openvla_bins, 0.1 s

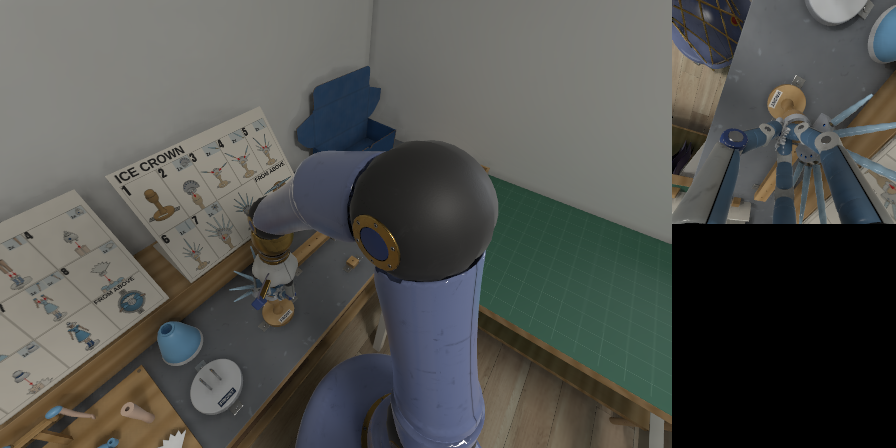R -135 155 669, -11 66 74, -75 -54 37, 1, tips 0 -11 147, 5 5 147, -6 5 146. Base. Camera 726, 0 -69 -73

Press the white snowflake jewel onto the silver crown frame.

128 128 128 128 128 128 7 128 127 128 129 129 128 127 129 128 128 128 128
